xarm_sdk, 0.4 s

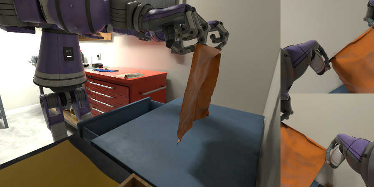R 733 -30 1153, 58 8 -81, 80 12 59, 0, tips 16 40 106, 19 52 107, 7 45 63, -11 43 56. L 732 177 1156, 58 -5 -81, -81 7 -59, 0, tips 17 -39 107, 19 -50 108, 7 -45 63, -10 -43 56. Base. Camera 865 -380 1156, -62 73 -28, 76 65 1
right.set_servo_cartesian([733.2, -29.8, 1153.2, 144.1, 0.2, 98.3])
right.set_gripper_position(0)
right.move_thumb(15.8, 40.5, 106.0)
right.move_index(19.3, 51.6, 107.4)
right.move_middle(6.5, 44.8, 62.7)
right.move_ring(-10.8, 42.8, 55.6)
left.set_servo_cartesian([731.9, 177.4, 1155.7, -144.1, -0.1, -95.1])
left.set_gripper_position(0)
left.move_thumb(17.0, -39.2, 106.9)
left.move_index(19.4, -50.5, 107.7)
left.move_middle(6.6, -44.9, 62.6)
left.move_ring(-9.9, -42.7, 55.7)
base.move(0.0, 0.0, 0.0)

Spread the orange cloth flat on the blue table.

right.set_servo_cartesian([749.5, -31.3, 1110.8, 144.6, 0.3, 98.2])
right.move_thumb(19.9, 55.6, 96.5)
right.move_index(22.0, 37.8, 98.5)
right.move_middle(6.5, 44.1, 63.3)
right.move_ring(-10.3, 42.6, 55.7)
left.set_servo_cartesian([748.9, 173.4, 1111.9, -144.6, 0.0, -95.2])
left.move_thumb(20.0, -56.1, 95.8)
left.move_index(22.4, -36.7, 98.2)
left.move_middle(6.6, -44.7, 62.8)
left.move_ring(-9.9, -42.7, 55.6)
base.move(0.3, 0.1, 0.0)
